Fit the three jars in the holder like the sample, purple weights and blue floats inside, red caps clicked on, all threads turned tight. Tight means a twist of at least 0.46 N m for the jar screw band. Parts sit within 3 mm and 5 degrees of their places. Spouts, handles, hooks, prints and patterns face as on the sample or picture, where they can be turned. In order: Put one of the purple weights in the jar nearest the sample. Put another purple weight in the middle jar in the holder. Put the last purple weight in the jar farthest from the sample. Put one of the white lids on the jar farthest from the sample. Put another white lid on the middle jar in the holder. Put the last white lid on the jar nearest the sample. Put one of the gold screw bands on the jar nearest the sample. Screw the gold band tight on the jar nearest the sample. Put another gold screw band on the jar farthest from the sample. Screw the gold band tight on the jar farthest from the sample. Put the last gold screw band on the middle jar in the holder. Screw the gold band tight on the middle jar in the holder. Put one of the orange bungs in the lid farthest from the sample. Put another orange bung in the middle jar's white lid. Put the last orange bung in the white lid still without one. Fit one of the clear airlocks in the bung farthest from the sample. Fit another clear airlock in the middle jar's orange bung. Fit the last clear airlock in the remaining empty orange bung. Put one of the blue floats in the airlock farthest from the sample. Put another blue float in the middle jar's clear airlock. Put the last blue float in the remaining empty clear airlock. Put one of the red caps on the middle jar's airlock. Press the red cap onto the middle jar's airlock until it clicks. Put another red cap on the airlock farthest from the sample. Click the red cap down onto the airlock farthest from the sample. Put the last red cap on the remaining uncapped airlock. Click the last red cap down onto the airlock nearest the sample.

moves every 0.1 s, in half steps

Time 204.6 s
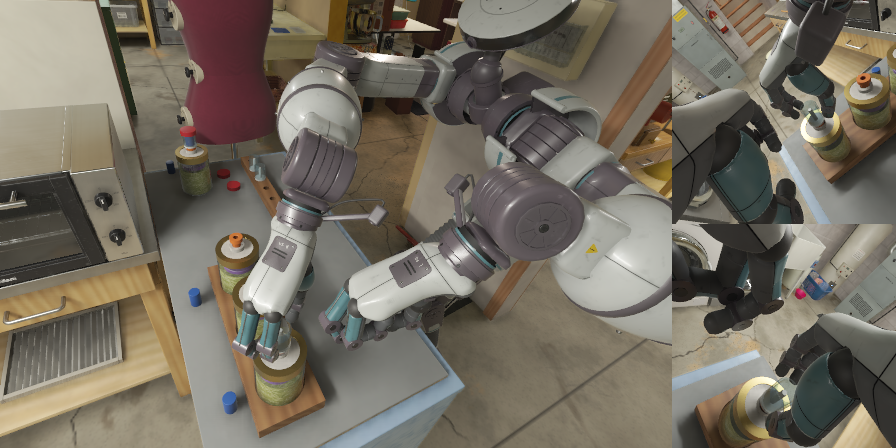C540 R490618325499600500452499412048t521524653i534592655m509592654e507565463 L523605316499600500595501530023t524472633i525412635m509446592e658583314

R497442514t500501500
R493438533
R485460563500502500500
R478488589500504500500
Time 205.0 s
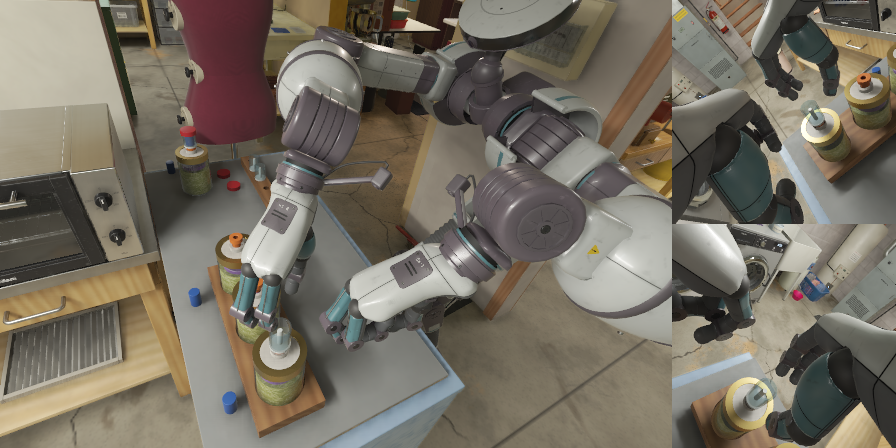C540 R489606332498600500452499412047t521524653i534592655m509592654e503559470 L523605316499600500595501530023t524472633i525412635m509446592e658583314

R472508602500504500500
R473516604500504500500
R475520604501504497500
R477520603501506497500
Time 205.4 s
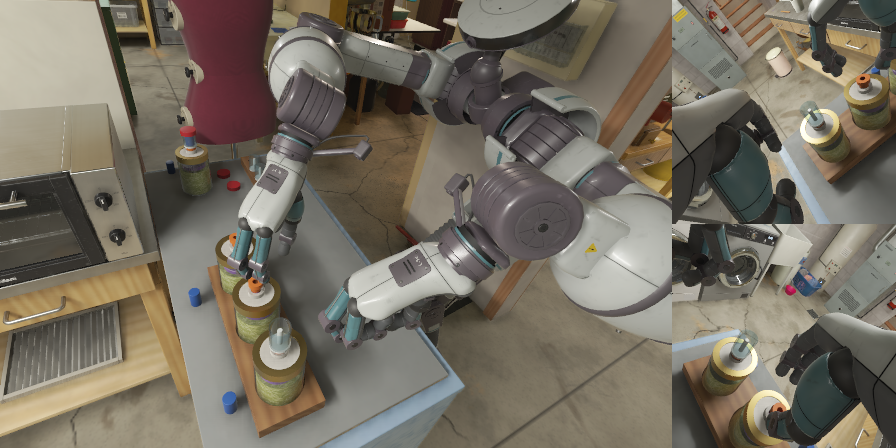C540 R483609354498600499449498414047t521524653i534592655m509592654e493558493 L523605316499600500596501530023t524472633i525412635m509446592e658583314

R477520603
R475520604502504499500
R473520604502504499500e480502595
R475520604502504499500e485500597
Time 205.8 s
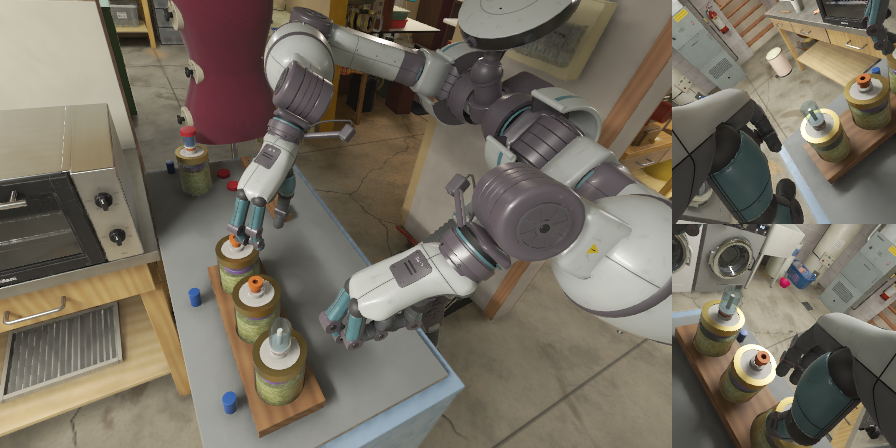C540 R478613376498600499446498416047t521524653i534592655m509592654e487559515 L523605316499600500595501530023t524472633i525412635m509446592e658583314

R474518602501506497500e490502598
R476520601
R477520603502504499500
R475518604502504499500
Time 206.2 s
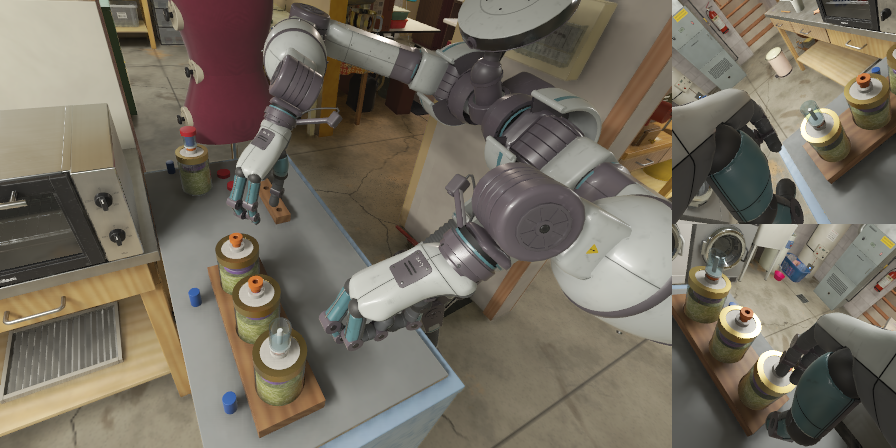C540 R473617399498600499443498418047t521524653i534592655m509592654e485561537 L523605316499600500595501530023t524472633i525412635m509446592e658583314

R475518604502504499500
R474520602502504499500
R476520601502506499500e515510591
R476520601e520506593
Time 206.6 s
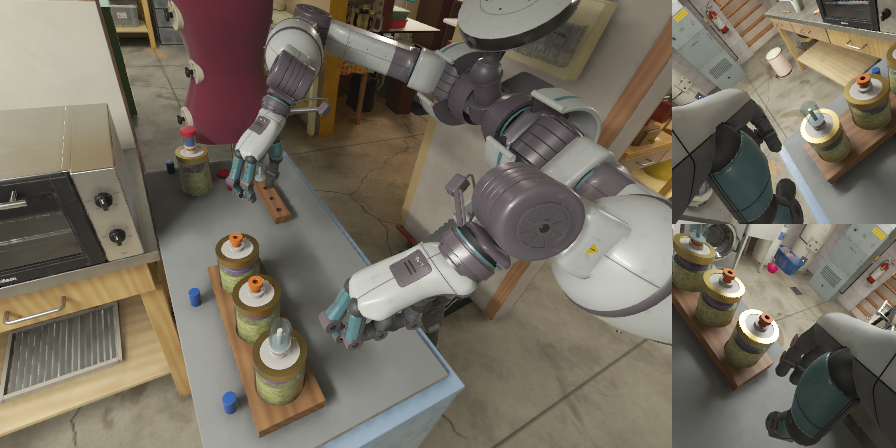C540 R467621421498600499440498420047t521524653i534592655m509592654e487564558 L523605316499600500595501530023t524472633i525412635m509446592e658584314

R476518601501504497500
R474518602501504497500
R475522604502506499500
R475518604e533516588
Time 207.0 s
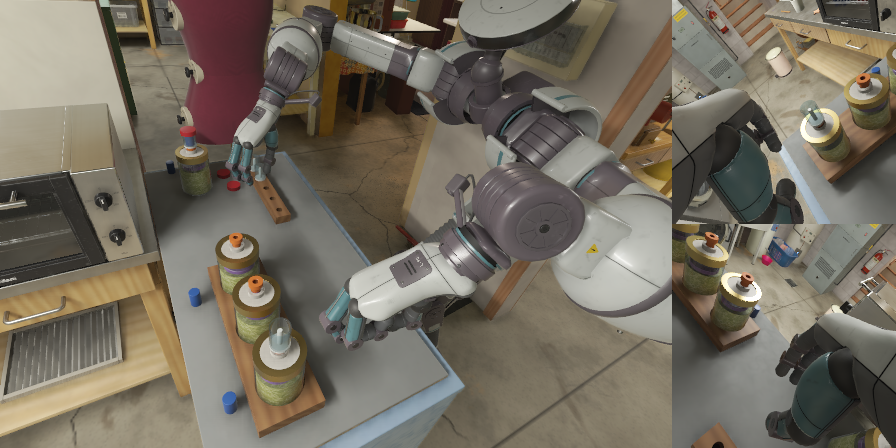C540 R462625443499600500437499422047t521524653i534592655m509592654e493568579 L523605316499600500595501530023t524472633i525412635m509446592e658583314

R476518601502504499500e537514587
R476520601502504499500e542512583
R474520602502506499500e545514579
R477518603e549516578
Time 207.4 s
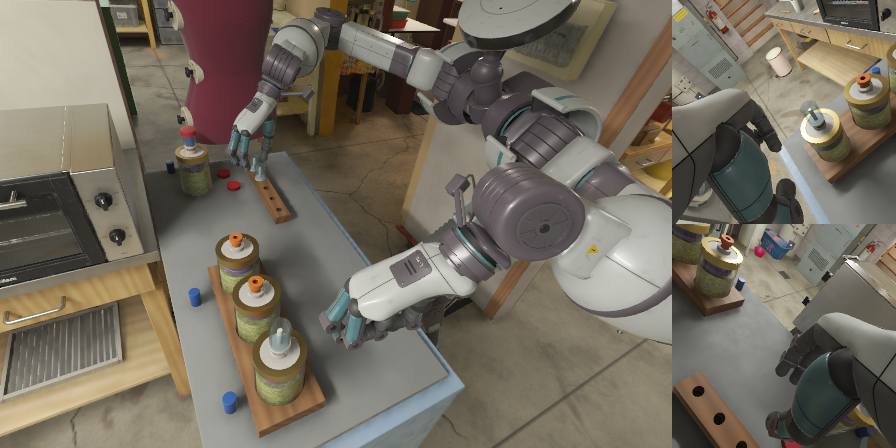C540 R458629463499600500435499424047t521524653i534592655m509592654e502571597 L523605316499600500595501530023t524472633i525412635m509446592e658583314

R477520603502504499500e550516575
R476518601502506499500e551518566
R477516592e549514561
R479516581500504500500e545510551
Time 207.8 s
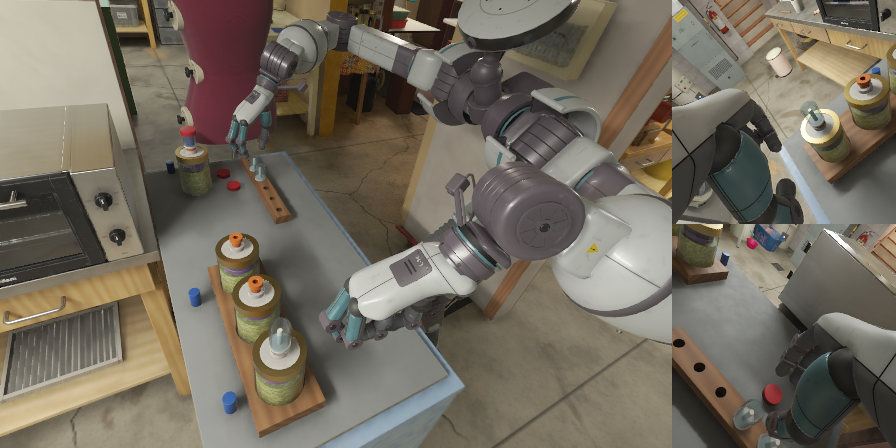C540 R452633487499600500433500426047t521524653i534592655m509592654e513575612 L523605316499600500596501530023t524472633i525412635m509446592e658583314

R485520563
R489518545
R494512524502502499500
hold
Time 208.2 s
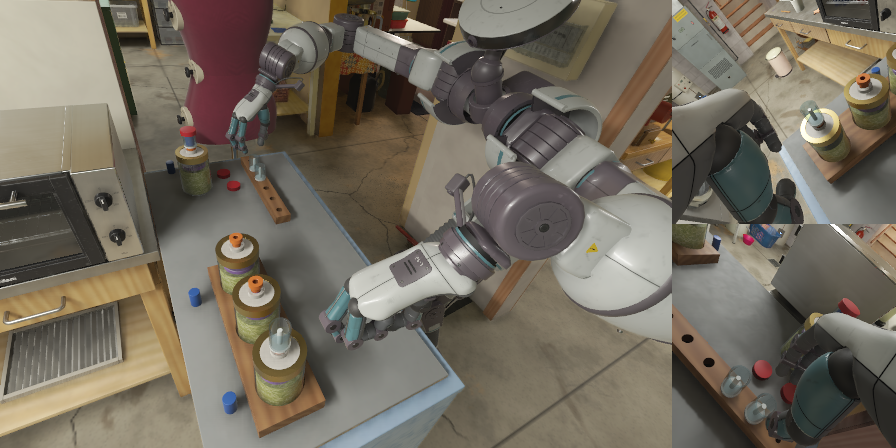C540 R449636497499600500431500427047t521524653i534592655m509592654e519577618 L523605316499600500595501530023t524472633i525412635m509446592e658583314

R500502500
hold
R500500500
hold
R502508499
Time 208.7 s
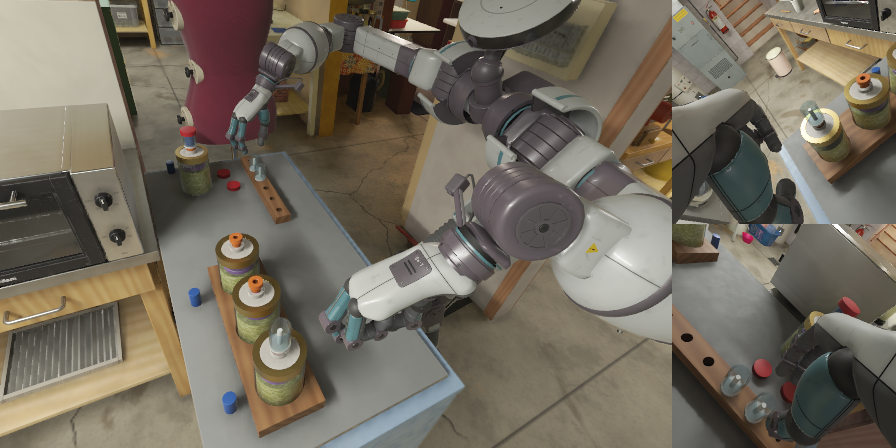C540 R449637497499600501431500428047t521524653i534592655m509592654e519577618 L523605316499600500595501530023t524472633i525412635m509446592e658583314

R506526500499500498500
R506542500
R504548500
R503546501t500503500i500497500m500497500
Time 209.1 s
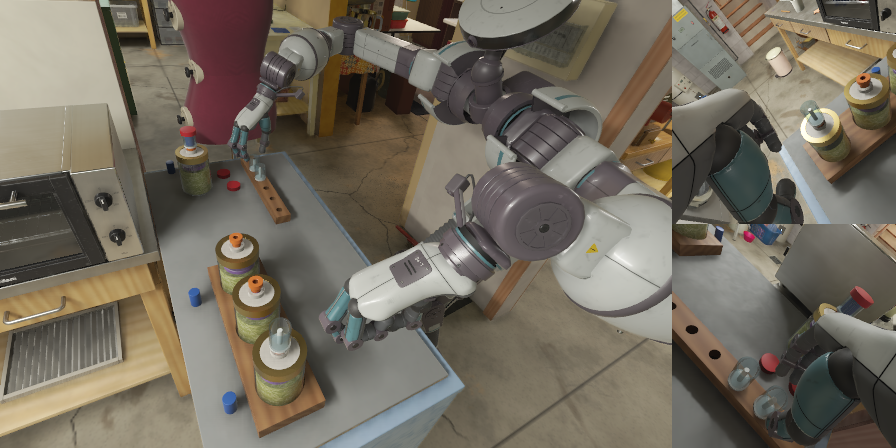C540 R451643497500600501431500428047t521524653i534592655m509592654e519580618 L523605316499600500595501530023t524472633i525412635m509446592e658583314

R500536500t500504500i500495500m500496500
R500522500t500504500i500495500
R500510500t500504500i500495500m500496500
Ri500495500m500496500
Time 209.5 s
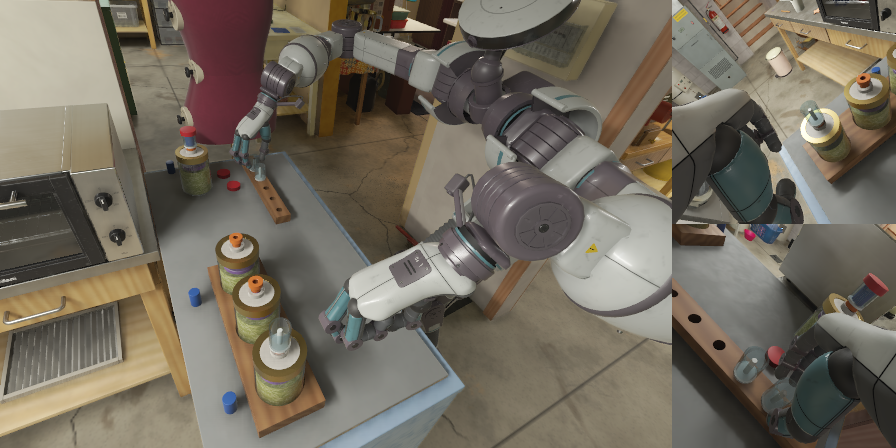C540 R451650497500600501431500428039t522528653i534587655m509588654e519582618 L523605316499600500595501530023t524472633i525412635m509446592e658583314

Rt500503500i500495500m500496500
Rt500503500i500495500m500496500
Rt500503500i500495500m500496500
Rt500504500i500495500m500496500
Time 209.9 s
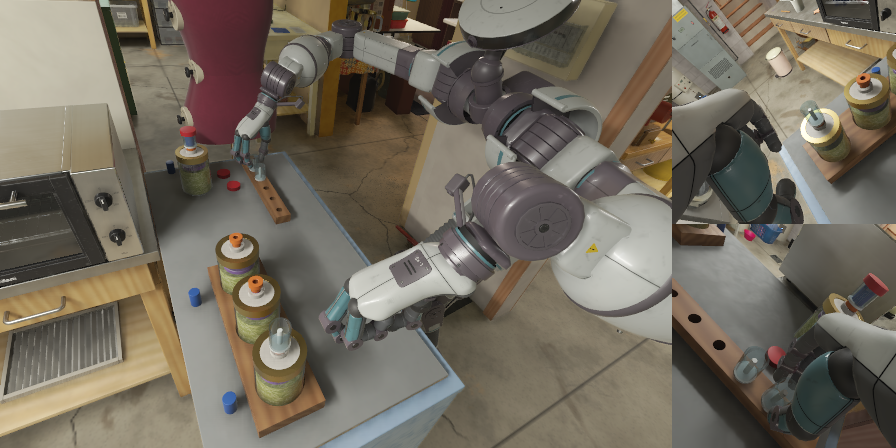C540 R451650497500600501431500428030t522531653i534581655m509583654e519582618 L523605316499600500595501530023t524472633i525412635m509446592e658583314

Rt500499500i500501500m500496501
Ri500501500m500496501
Rm500496500
Rt500502500i500498500m500500499
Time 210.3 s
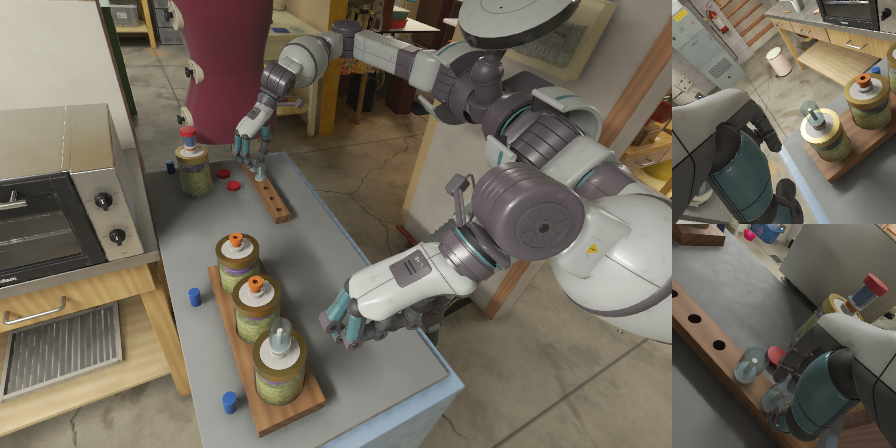C540 R451650497500600501431500428029t521530653i534581655m509579655e519582618 L523605316499600500595501530023t524472633i525412635m509446592e658583314

Rt501511498i499494498m500497498
Rt501516497i499492498m500495498
Rt501515497m500493498
Rt502517496i499491498m500492498
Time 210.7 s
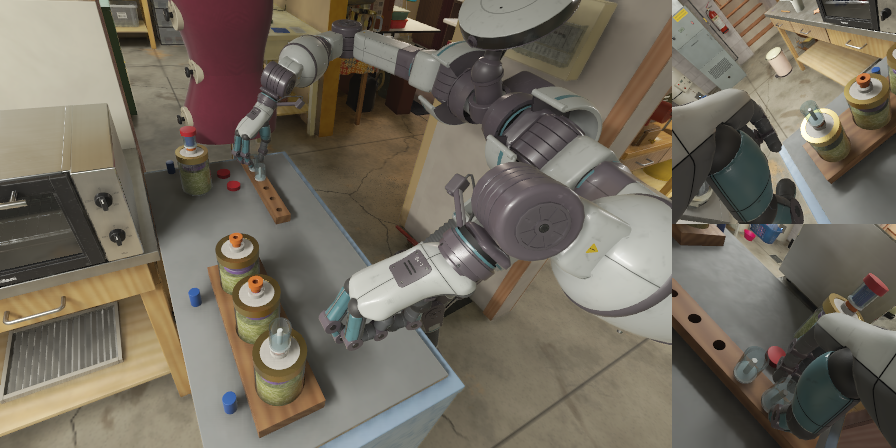C540 R451650497500600501431500428025t521533653i534580655m509578654e519582618 L523605316499600500595501530023t524472633i525412635m509446592e658583314

R500492500t502520495i498489497m499491496
R500478500t502522494i498488497m499489496e500486500
R500462500e503480503
R501446497t503523493i498487496
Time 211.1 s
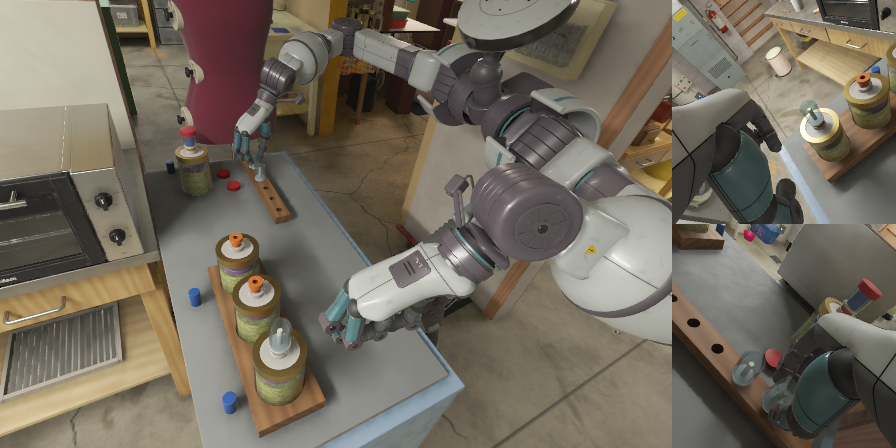C540 R451646497500600501431500428024t521533653i534579655m508577654e519580619 L523605316500600500595500530023t524472633i525412635m509446592e658583314

R502428489t503525493m500489496
R505420479m500488495
R508420454t503526492i498486495e476468475
R513438427499502498500e461462453
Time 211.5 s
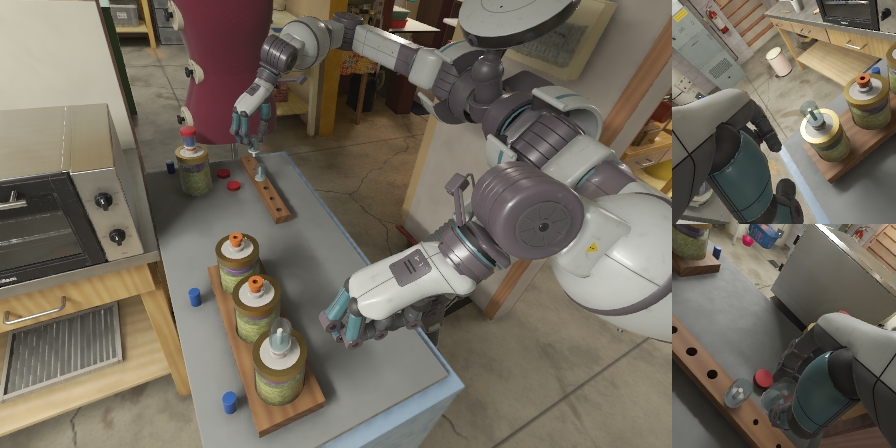C540 R452629492500600500431500428024t521534653i534578655m509577654e517574616 L523605316499600500595501530023t524472633i525412635m509446592e658583314

R517458408t503528491i498486495m499487494
R518470399500502500500t504529491
R519478397i498485495
R519480397500502500500e448472419
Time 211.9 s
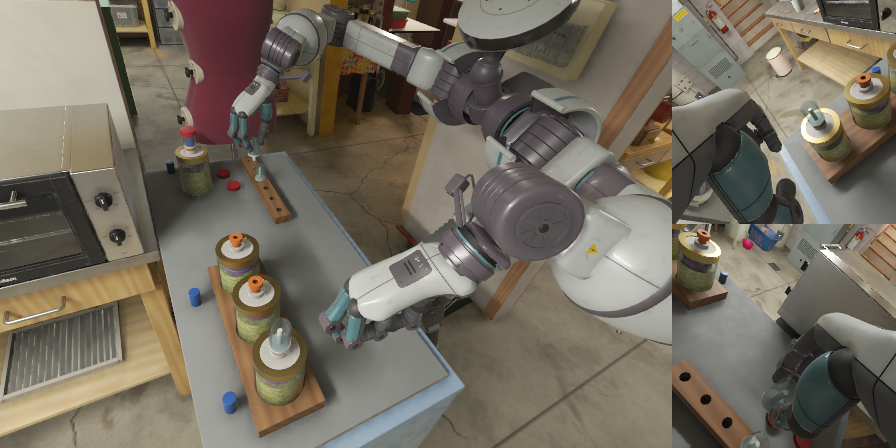C540 R456622471501600500430501429024t521534653i534578654m509577654e505569601 L523605316499600500595500530023t524472633i525412635m509446592e657583314

R519478397
R519478397500502500500
R519482399
R519480399498502501500e464478411
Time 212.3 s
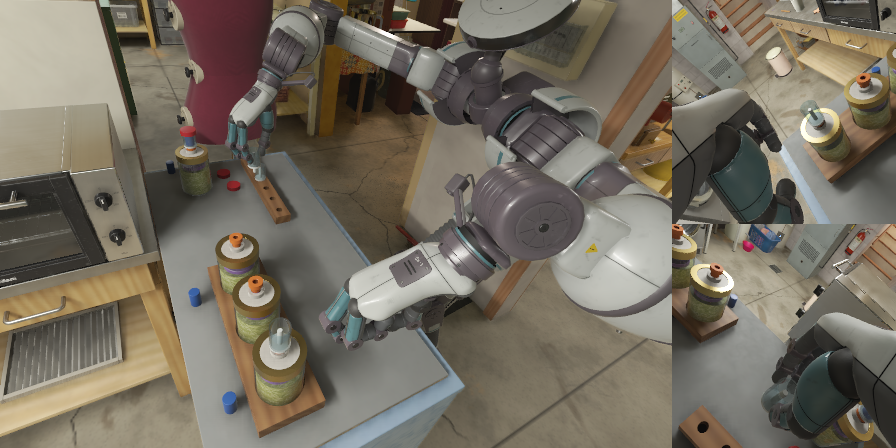C540 R460617449501600501429501430023t521534653i534578654m509577654e495563582 L523605316500600500595500530023t524472633i525412635m509446592e658583314

R519478399e469472407
R521478396499502503500
R521476396499504503500
R519480399
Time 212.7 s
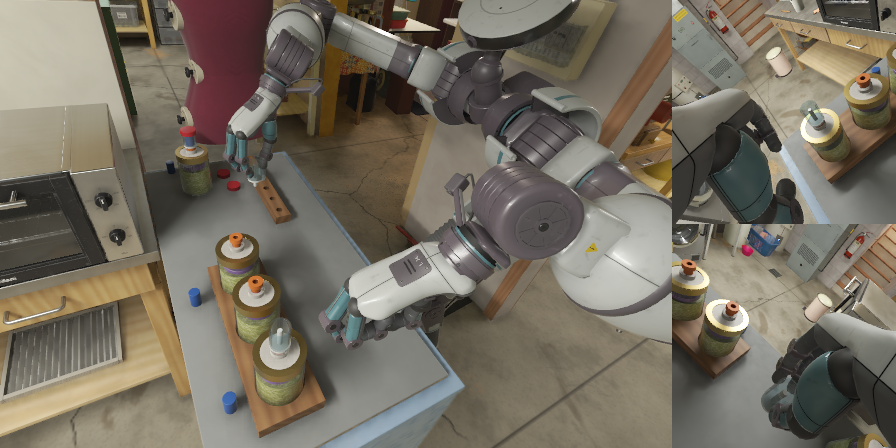C540 R463613429500600500428501431023t521534653i534578654m509577654e489558560 L523605316499600500595501530023t524472633i525412635m509446592e658583314

R519478399500502500500e486480401
R519480399e492476398
R519478397498502501500e497476401
R519478397
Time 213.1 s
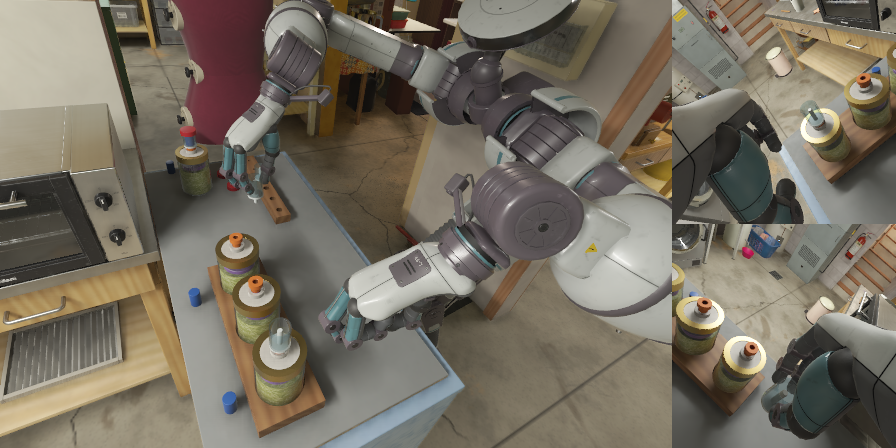C540 R468608404501600501426501432023t521534653i534578654m509577654e487553538 L523605316499600500595500530023t524472633i525412635m509446592e657583314

R519480399498502501500t505530490
R519482399
R519486397499502503500
R521494396499504503500
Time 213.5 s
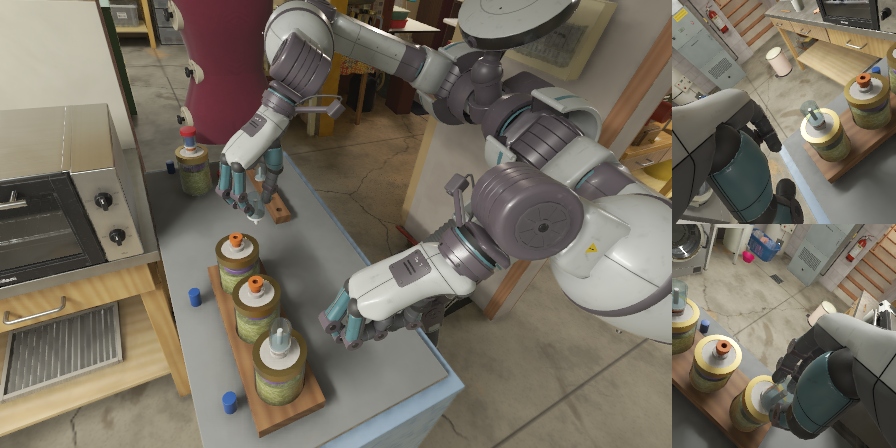C540 R472604382501600501425501433023t521534653i534578654m509577654e489551516 L523605316500600500595500530023t524472633i525412635m509446592e658583314

R519500399
R519500403500502500500
R514502413
R512504429
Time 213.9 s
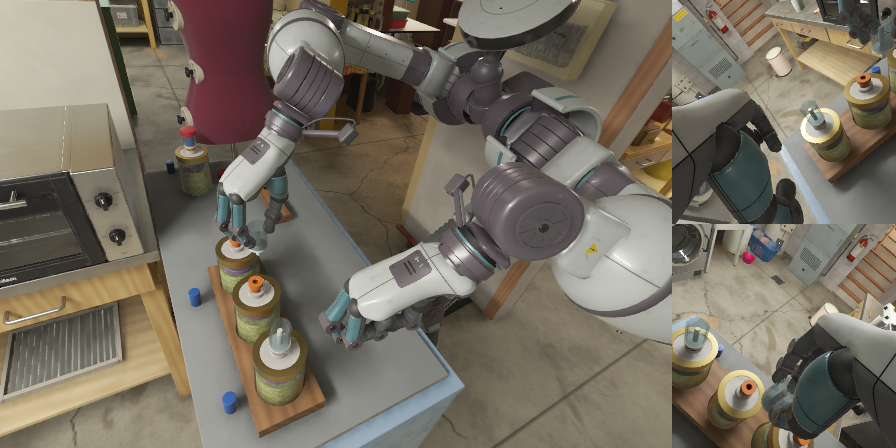C540 R476604361501600501424502435023t521534653i534578655m509577654e494552494 L523605316499600500595500530023t524472633i525412635m509446592e658583314

R508508448498502501500
R506510466
R504510482
hold
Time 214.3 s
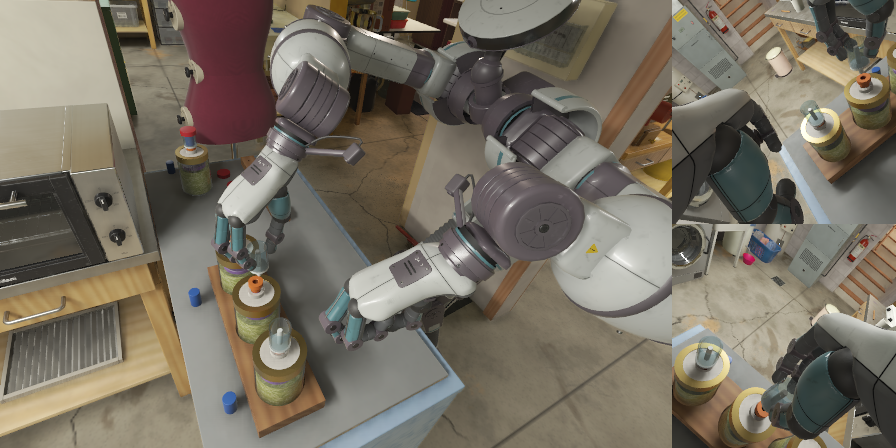C540 R478606352501600501424501435023t521534653i534578655m509577654e497553485 L523605316499600500595501530023t524472633i525412635m509446592e658583314

R498502501499500503500
hold
hold
R496508501
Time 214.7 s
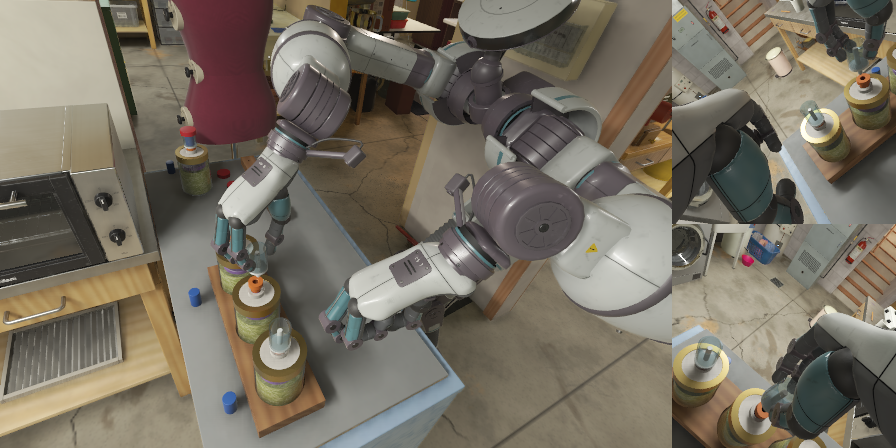C540 R478606352500600500424500435023t521534653i534578655m509577654e497553485 L523605316499600500595501530023t524472633i525412635m509446592e658583314

R493516505
R491522505
R495524504498500501500
R498522501
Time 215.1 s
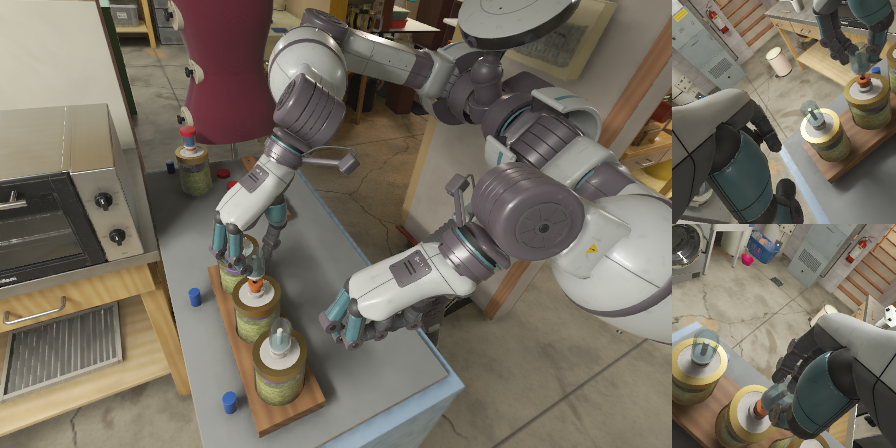C540 R476610353500600500424500436023t521534653i534578655m509577654e496556487 L523605316499600500595501530023t524472633i525412635m509446592e658583314

R500514500
R500506500
R500506500
hold
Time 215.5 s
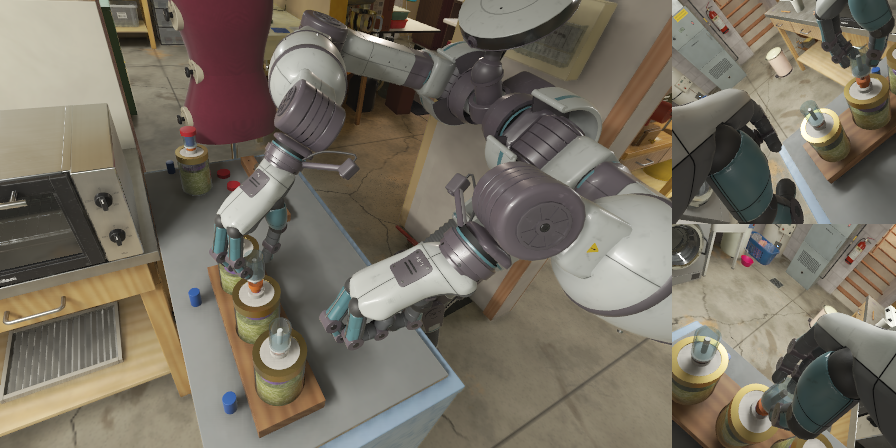C540 R476612353499600499424499435023t521534653i534578654m509577654e495556487 L523605316499600500595501530023t524472633i525412635m509446592e658583314

hold
R500514500t506535487i496482493m499484493
R500522500t506537486i496481493e495522498
R500530500e493532498
R499530498e494532500
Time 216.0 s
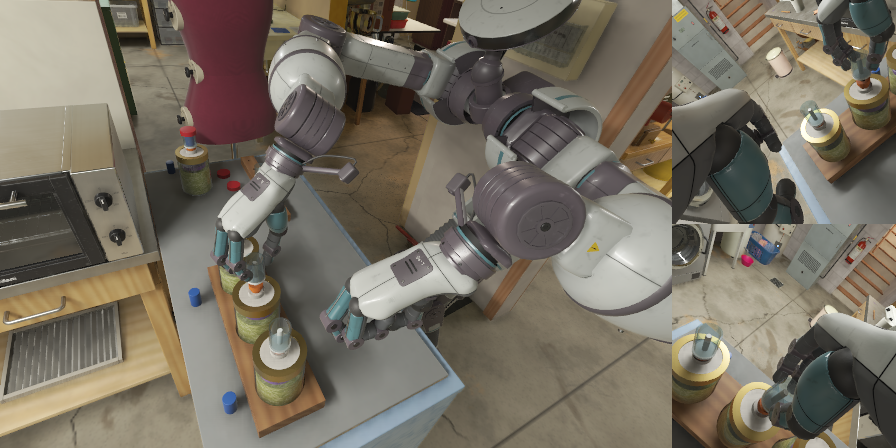C540 R476613353499600499424499435023t521535653i533579654m508577654e495560487 L523605316499600500595501530023t524472633i525412635m509446592e658583314

R499532498e495528498
R497530499e497518497
R498534501e497516497
R498534501e496516500
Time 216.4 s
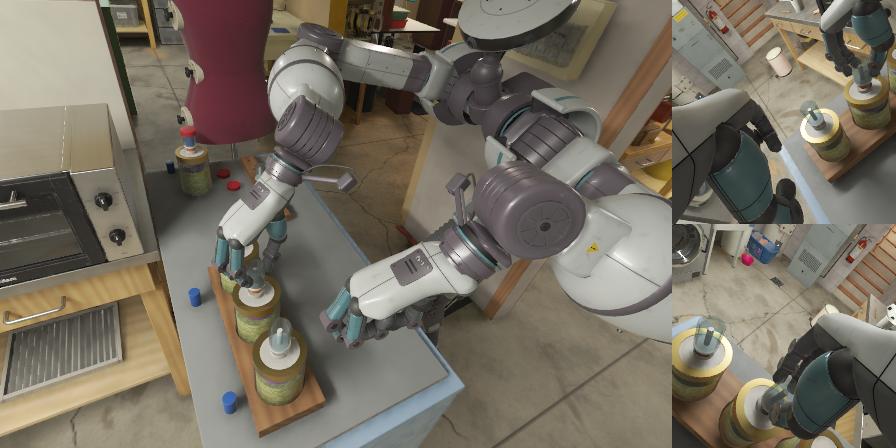C540 R476618353499600499424499435023t521535653i533579654m508577654e494563487 L523605316499600500595501530023t524472633i525412635m509446592e657583314

R497538499t504536487i498481494m500483493
R497544499
R497540499
hold
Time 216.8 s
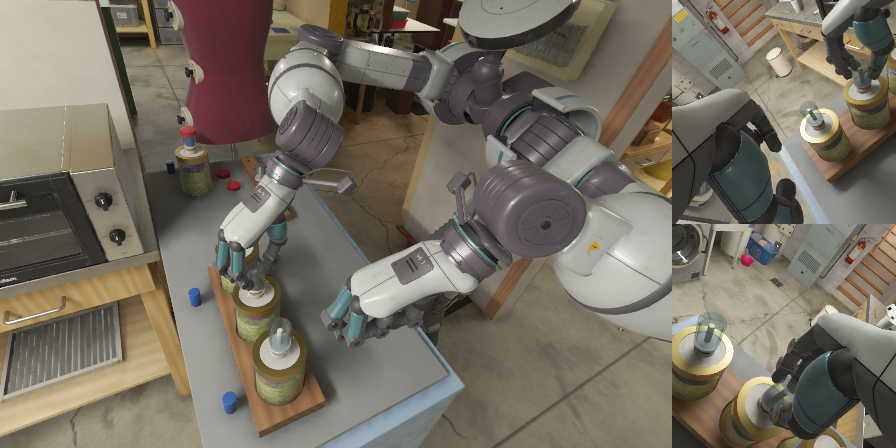C540 R476619353499600499424498436023t521535653i535578654m509577654e494564487 L523604316499600500595501530023t524472633i525412635m509446592e658583314

hold
R497518499t503528491i497486496m499487495
R497506499t501510498i499495499m500495499
R497504499t500499500i500500499m500499500
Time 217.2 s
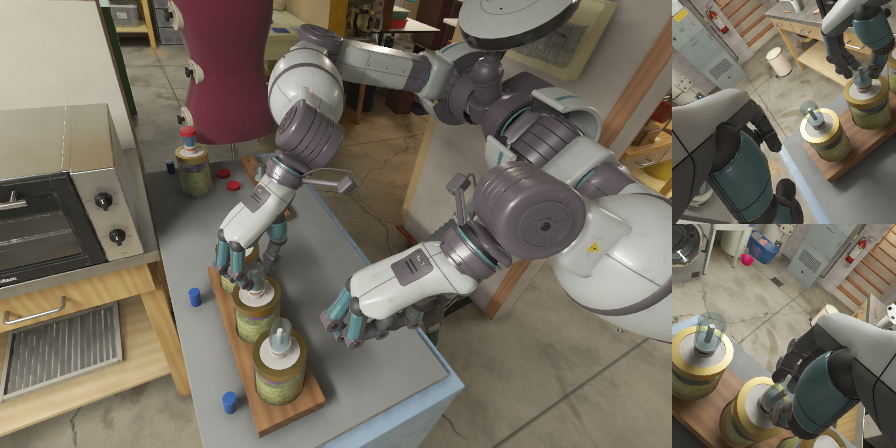C540 R476619353499600499424499436024t521534653i535579655m509578654e494564487 L523605316499600500595501530023t524472633i525412635m509446592e658583314

Ri500501500m500501500
R500504500t500500499
Ri500501500m500501499
Rt500498500i500503500m500503500
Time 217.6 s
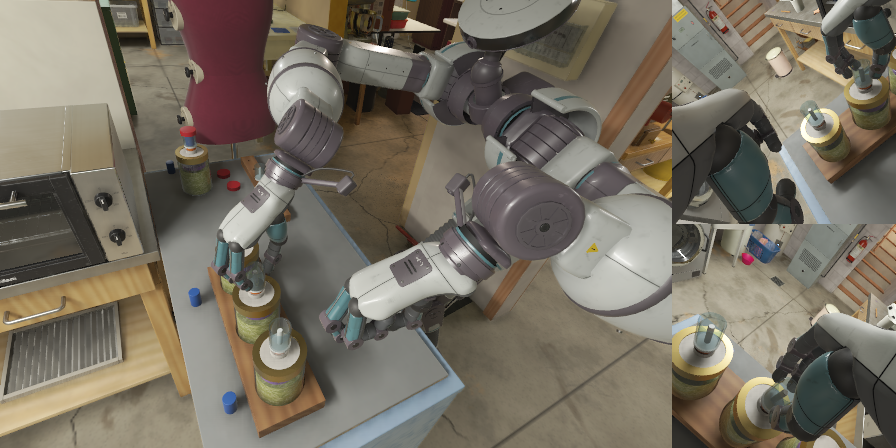C540 R476619353499600500424499435027t521532653i535580655m509579654e494564487 L523605316499600500595501530023t524472633i525412635m509446592e658583314

Rt500495500i500508500m500508500
R500500500t501491501i499511500m500513500
R500492500
R500474500t501496500m500505500
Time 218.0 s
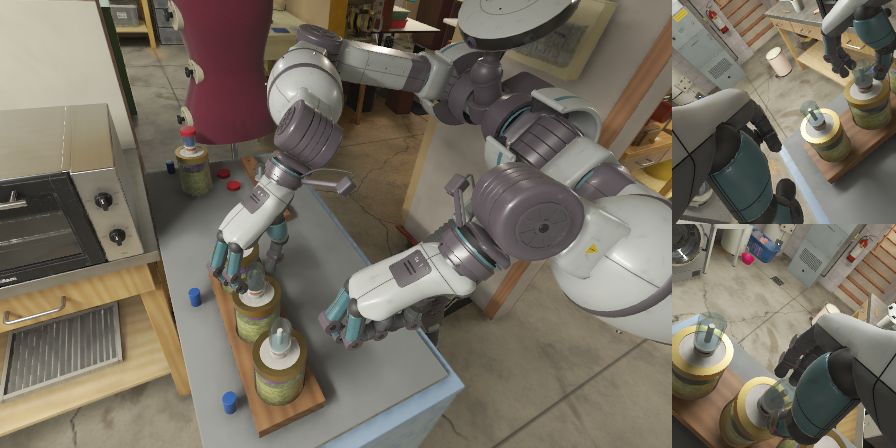C540 R476619353500600500424499435046t521524653i534591655m509591654e494563487 L523605316499600500595501530023t524472633i525412635m509446592e658583314

R499458503
R497444516t500501500
R494442536
R489464568500498500500
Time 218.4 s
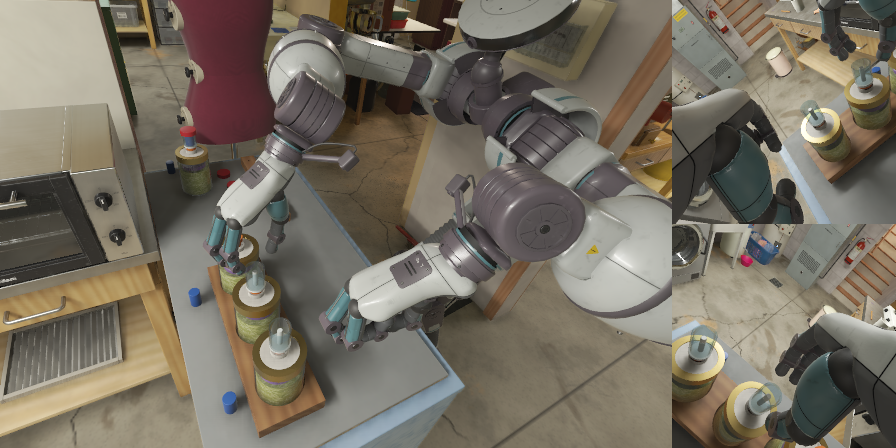C540 R476608357499600500424499436047t521524653i534592655m509592654e494558490 L523605316499600500595501530023t524472633i525412635m509446592e658583314

R485496596
R481518608
R483526607502498499500
R484528604
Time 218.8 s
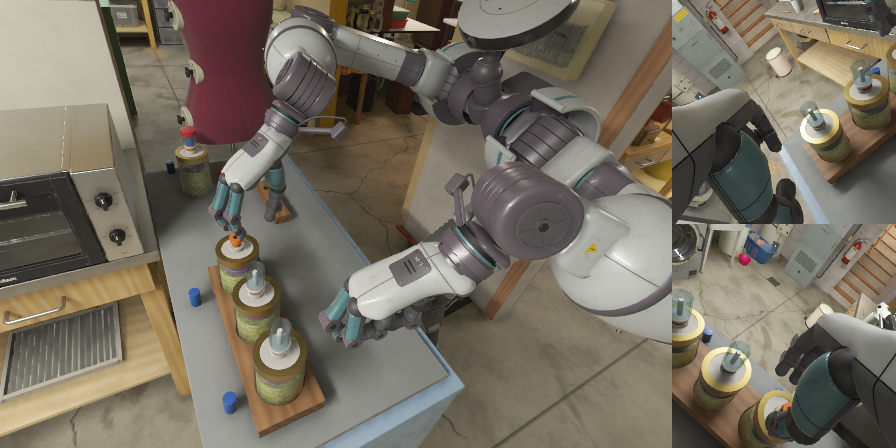C540 R472609378499600499425498434047t521524653i534592655m509592654e488558512 L523605316499600500596501530023t524472633i525412635m509446592e658583314

R486528604501498497500
R484526606501498497500
R483526607502498499500
R483528607502498499500
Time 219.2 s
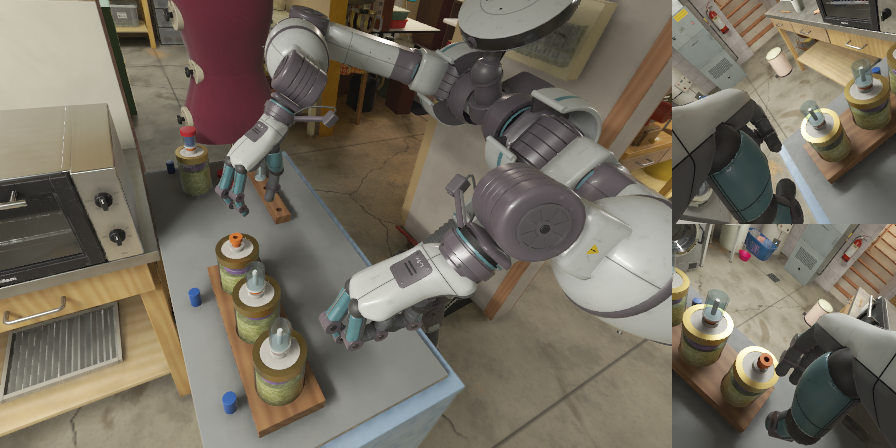C540 R469615401499600499426499433047t521524653i534592655m509592654e485562535 L523605316499600500595501530023t524472633i525412635m509446592e658583314

R484528606
R484526604501498497500e511514603
R484526604502498499500
R484526604502498499500
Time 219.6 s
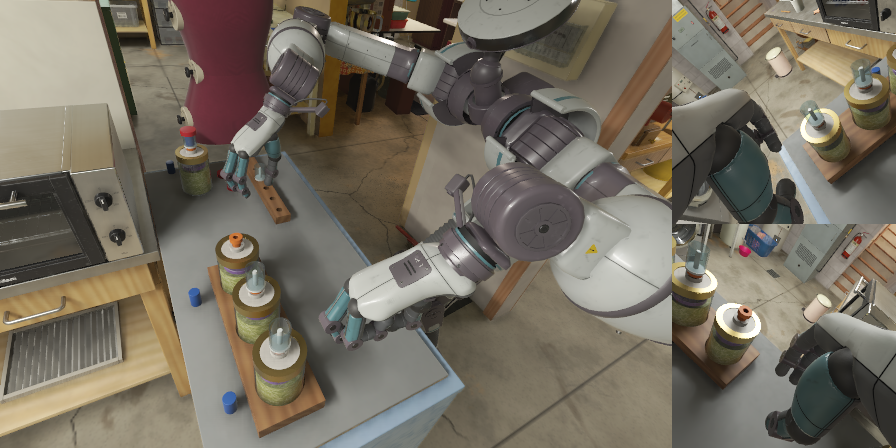C540 R465621424499600500427499432047t521524653i534592655m509592654e487566558 L523605316499600500595501530023t524472633i525412635m509446592e658584314

R484526604
R482526605502498499500e531518604
R484526604e536516602
R484524604502498499500e541518598 Le500494500
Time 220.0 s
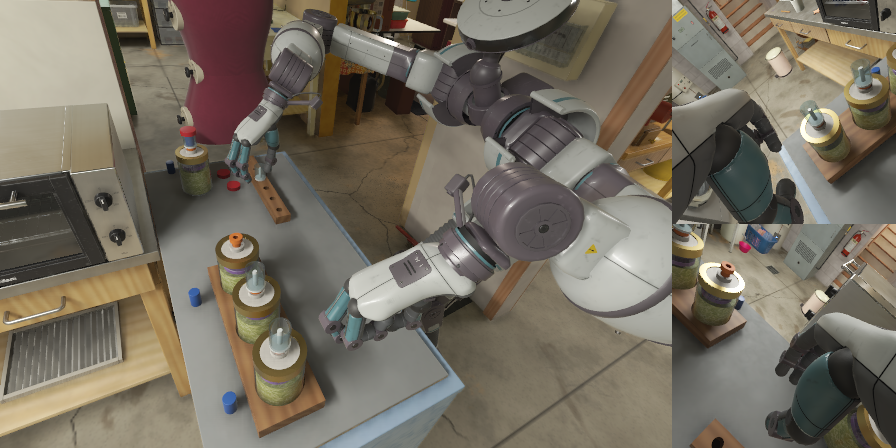C540 R462626444499600500427499431047t521524653i534592655m509592654e493571580 L523605316499600500595501530023t524472633i525412635m509446592e657584314

R484524604e545520596
R484526604502498499500e550518592 Le498496501
R486530604501498497500e553522589
R485518596500498500500e554516580
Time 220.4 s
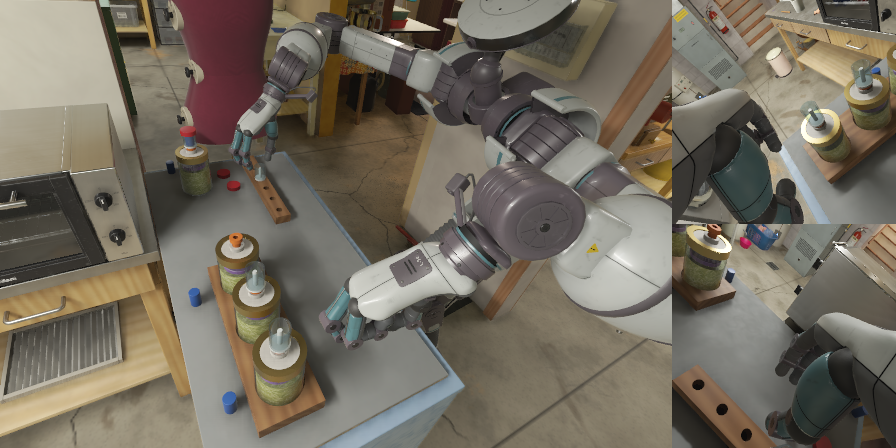C540 R458631469499600500429499430047t521524653i534592655m509592654e504575600 L523604316499600500596501530023t524472633i525412635m509446592e657583314

R488526586e549514567
R488520564500498500500e537512546
R494522545e527512532 Le500500500
R497514525
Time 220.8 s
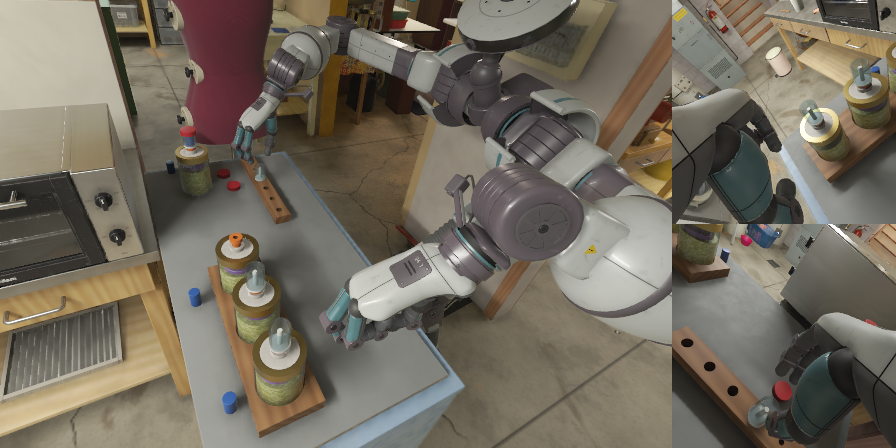C540 R457636483499600500430499429047t521524653i534592655m509592654e513579612 L523605316499600500595500530023t524472633i525412635m509446592e658584314

hold
hold
hold
hold
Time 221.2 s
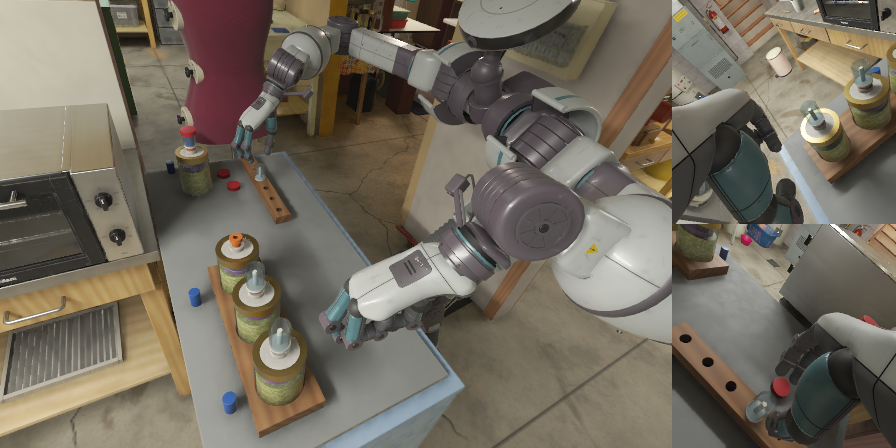C540 R456637485499600500430499429047t521524653i534592655m509592654e513578613 L523605316499600500595501530023t524472633i525412635m509446592e658583314

hold
R504518499502500499500
R505536496
R505548496
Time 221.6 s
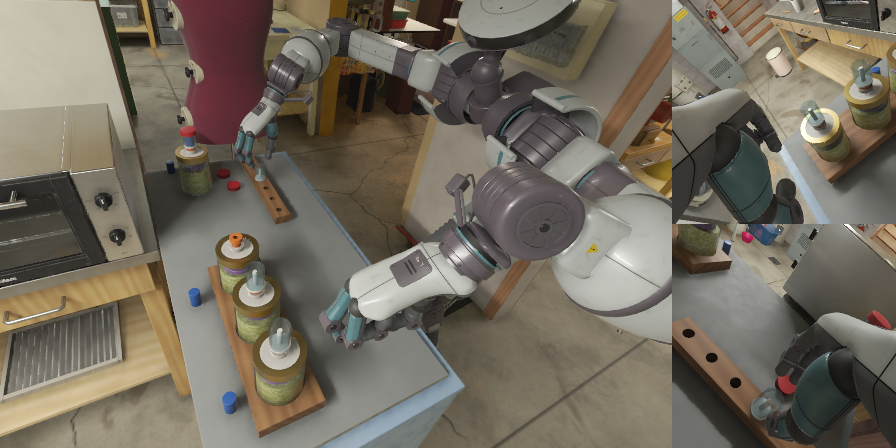C540 R457642485500600501430500429047t521524653i534592655m509592654e513580612 L523605316499600500595501530023t524472633i525412635m509446592e658583314

R504548499t500502500i500498500m500499500
R503542501t500505500i500495500m500496500
R500530500m500496500
R500516500t500504500i500495500m500496500
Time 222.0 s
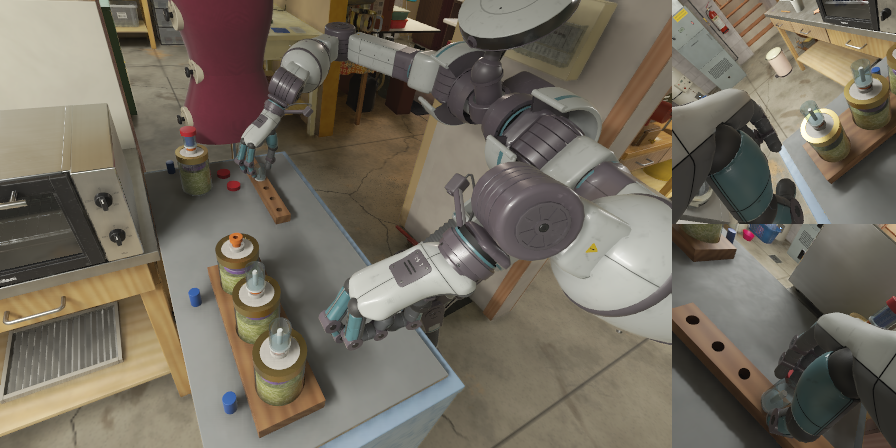C540 R457650485500600501430500429039t522529653i534587655m509588654e512583612 L523605316499600500595501530023t524472633i525412635m509446592e658583314

Rt500504500i500495500m500496500
Rt500504500i500495500m500496500
Rt500504500i500495500m500496500
Rt500504500i500495500m500496500
